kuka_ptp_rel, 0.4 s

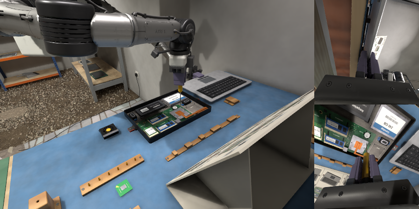R joints 87 25 -97 86 87 -81 -114, 573 -100 140, 1 0 -100, 8 100 0, 16. L joints 53 42 -94 69 -121 -36 100, 639 231 12, 75 -66 0, 0 0 100, 5. Torso joints 298. Base. Camera 659 -672 406, -26 80 -54, 96 26 -7

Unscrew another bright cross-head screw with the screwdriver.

R: PTP_REL {A1 -0.63, A2 -0.43, A3 0.94, A4 -0.67, A5 -0.50, A6 -0.57, A7 50.96}
R: GRIP(0.0)
L: GRIP(0.0)
